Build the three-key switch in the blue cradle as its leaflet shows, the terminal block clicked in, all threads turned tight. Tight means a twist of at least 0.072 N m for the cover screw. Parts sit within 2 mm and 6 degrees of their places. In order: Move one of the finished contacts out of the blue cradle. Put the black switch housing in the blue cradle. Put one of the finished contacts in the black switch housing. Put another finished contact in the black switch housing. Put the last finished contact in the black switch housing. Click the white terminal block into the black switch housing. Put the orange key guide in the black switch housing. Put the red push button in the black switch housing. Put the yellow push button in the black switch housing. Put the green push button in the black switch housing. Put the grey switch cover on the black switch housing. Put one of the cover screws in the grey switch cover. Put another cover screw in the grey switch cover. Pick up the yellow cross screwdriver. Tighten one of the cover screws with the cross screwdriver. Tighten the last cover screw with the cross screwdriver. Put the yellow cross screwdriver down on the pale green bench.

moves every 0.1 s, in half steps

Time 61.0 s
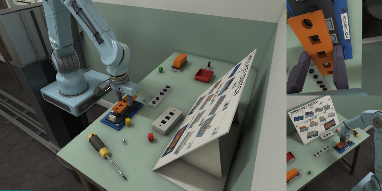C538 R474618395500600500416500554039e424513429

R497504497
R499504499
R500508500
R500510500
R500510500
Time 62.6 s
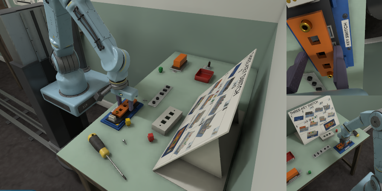C538 R474623395500600500416500554045e426514426

hold
R499498501
R499492501
R499478501
R503468494500504500500
R514470479500512500500
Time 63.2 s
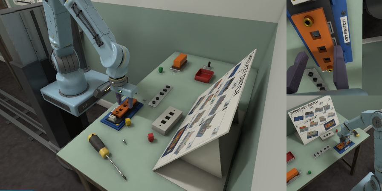C538 R474620395500600500416501554045e425513429

R526478463500520500481
R536488451501528501500
R542494442501534501500
R544498438500534500500
R544498438500534500500
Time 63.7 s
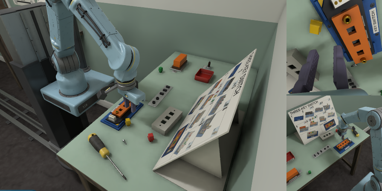C538 R484615381500600500434500575026e431518422

R544500438500534500500
R544500438500534500500
R545500440500536500500
R542504442500534500500
R539506445499532499500
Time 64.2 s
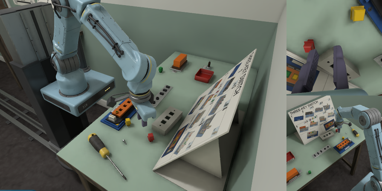C538 R496615364500600501462499592026e442528412

R535508452499526499500
R526512466500520500500
R515514478500512500500
R508508490
R501502499500502500500
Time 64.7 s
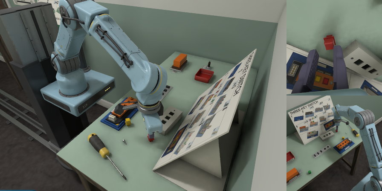C538 R502618356500600501477499597026e448535407

hold
hold
R504514502499502499500
R508528503499506499500
R506530503
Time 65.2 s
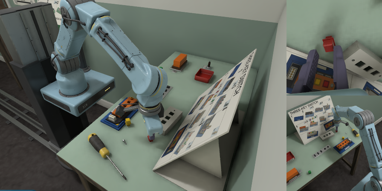C538 R503621357501600500479500598026e449536407

R501522501
R500514500
R502510496
hold
hold
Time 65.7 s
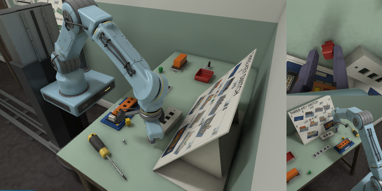C538 R503625356501600500480500598026e450538406

R500500500499500499486
R500500500
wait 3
R500500500500500500497
R500500500500500500497
R500500500500500500497
R500500500500500500497
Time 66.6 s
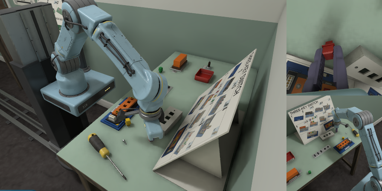C538 R503625356501600500480500598015e449538406

R500496500500500500497
R500482500500500500497
R500466503500500500497
R494458514500494500497
R485458528501484501500
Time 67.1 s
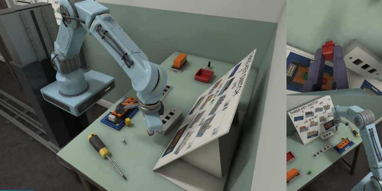C538 R502617358501600500477500597015e448535408

R474466543499476501497
R469478555500470500500
R469486561501466501500
R466490561501466501500
R466494561500468500500
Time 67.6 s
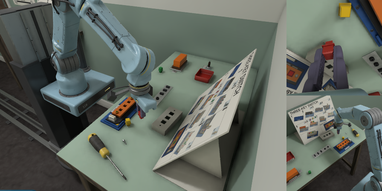C538 R493612374501600500449500586015e439523417

R466496561500466500500
R467498562500466500500
R467500562500468500500
R468500559501468501500
R471502554501470501500
